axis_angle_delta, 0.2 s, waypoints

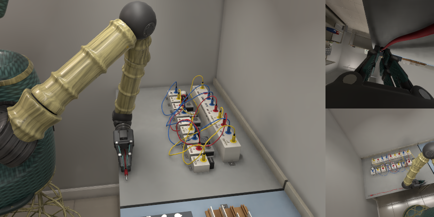R 423 -181 30, -25 -89 -38, 96 -27 0, 12. Base. Camera 175 -1055 810, 36 78 -51, 91 -42 1

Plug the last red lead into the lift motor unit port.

position: 0.0 0.0 -0.2; rotation: 0.99 0.14 -0.07 0.3; gripper: 0.0
base: 0.0 0.0 0.0
